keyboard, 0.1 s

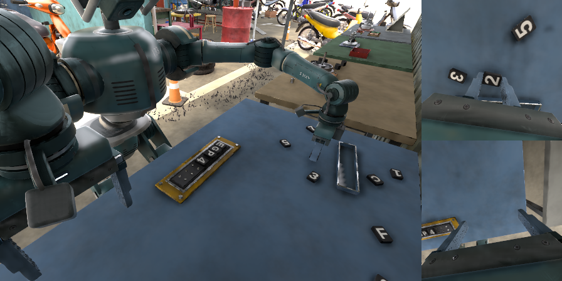R -155 257 156, 1 100 0, -61 1 -80, 110. L 349 434 535, 0 100 1, 57 0 82, 38. Base. Camera 468, 2 59 81, 100 -3 0

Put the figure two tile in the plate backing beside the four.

L> a22 r8 s3 q5 x6
